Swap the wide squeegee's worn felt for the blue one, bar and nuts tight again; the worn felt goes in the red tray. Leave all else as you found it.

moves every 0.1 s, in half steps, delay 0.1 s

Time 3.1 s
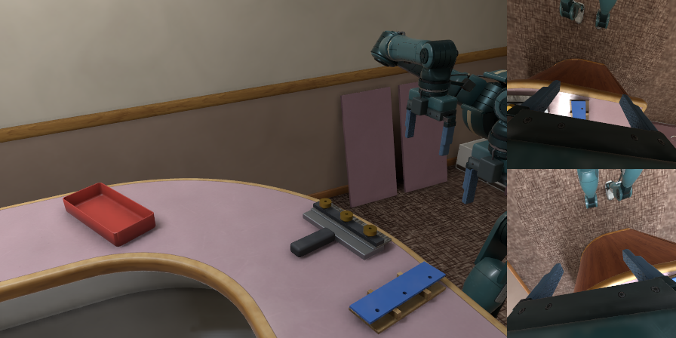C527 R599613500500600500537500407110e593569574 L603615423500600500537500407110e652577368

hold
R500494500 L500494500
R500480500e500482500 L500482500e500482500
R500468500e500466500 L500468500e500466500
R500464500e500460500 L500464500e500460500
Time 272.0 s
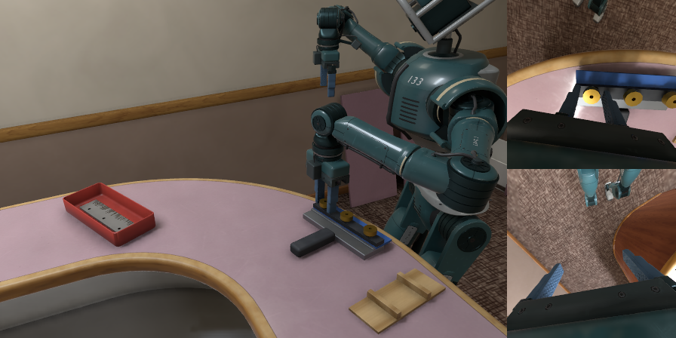C527 R552605594500600500506500400110e571562665 L535639475500600500541500409040e589597424

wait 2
L500482500
L500460500
L500442500
L500434500
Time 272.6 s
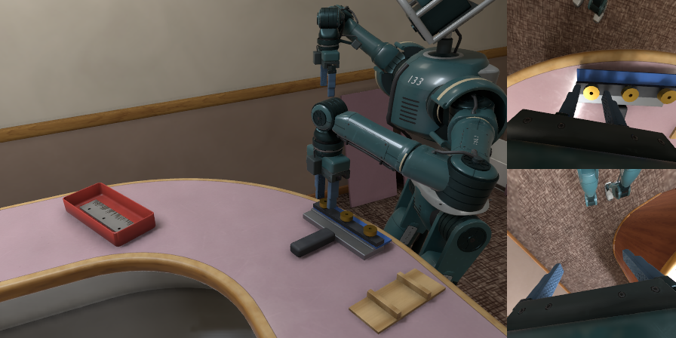C527 R553605594500600500506500400110e571562665 L535633475500600500541500409040e588595425

L500430500
L500432500e488466508
L502444499e493462506
L502460499e501470502
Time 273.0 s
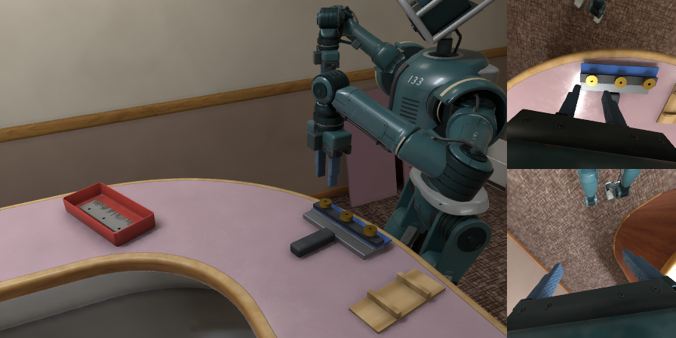C527 R552605594500600500506500400110e571562665 L535617475500600500541500409040e585589426

L500480500e499484502
L498494501e500494500
L500500500
hold
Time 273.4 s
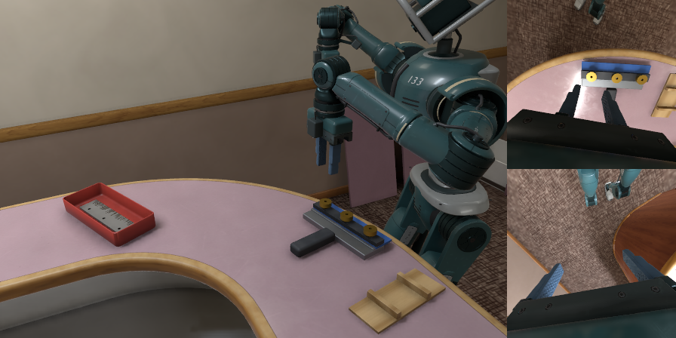C527 R552605594500600500506500400110e571562665 L535614475500600500541500409040e585586426

hold
hold
hold
hold
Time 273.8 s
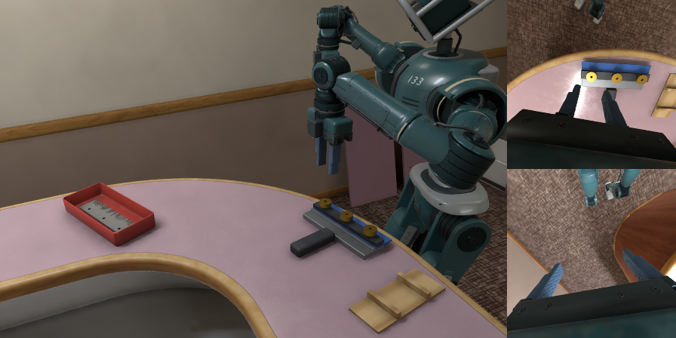C527 R553605594500600500506500400110e571562665 L535614475500600500541500409040e585586426

hold
hold
hold
hold
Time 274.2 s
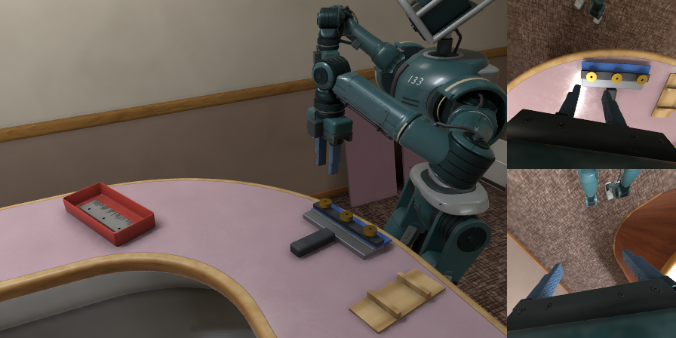C527 R553605594500600500506500400110e571562665 L535614475500600500541500409040e585586426

done
